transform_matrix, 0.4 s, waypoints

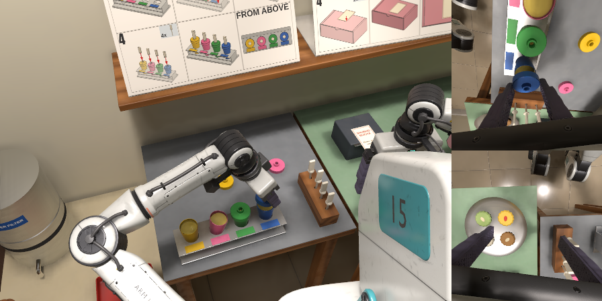R 422 -177 170, 0 0 -100, 0 100 0, 128. L 453 108 133, 19 -32 -93, 86 50 0, 51. Base. Camera -87 225 932, 66 -2 -75, -9 -99 -5
right matrix: -1.000 0.000 0.000 0.422 0.000 1.000 0.000 -0.177 0.000 0.000 -1.000 0.170; gripper: 0.128
left matrix: -0.466 0.864 0.191 0.453 0.801 0.503 -0.325 0.108 -0.377 0.002 -0.926 0.133; gripper: 0.051
base: 0.000 0.000 0.000

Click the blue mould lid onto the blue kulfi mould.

left matrix: -0.466 0.864 0.191 0.453 0.801 0.503 -0.325 0.103 -0.377 0.002 -0.926 0.118; gripper: 0.041
